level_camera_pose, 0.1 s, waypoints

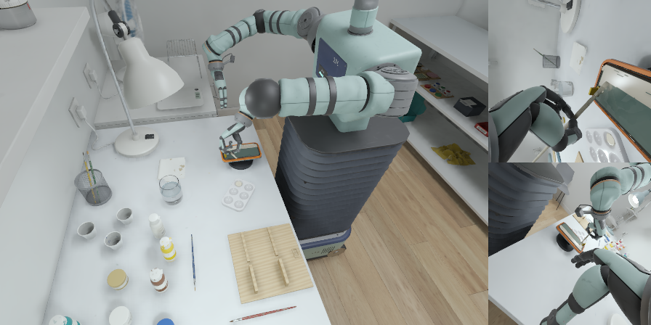R -71 630 947, 0 100 0, 22 0 -98, 81, tips 13 -16 101, 18 94 102, 3 95 103. L -22 658 644, 12 81 -57, 98 0 21, 0, tips 15 -30 90, 17 -44 91, 5 -38 54. Base. Camera 756, 3 73 68, 100 -4 0
R482658487500600500522500402081t500500500i500500500m500500500 L494665411512581443598500521000t500500500i500500500m500500500 B500500500

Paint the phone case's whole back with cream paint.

R482658487500600499522499402081i500501500 L517665416512581443598500520001t500497499i500504497
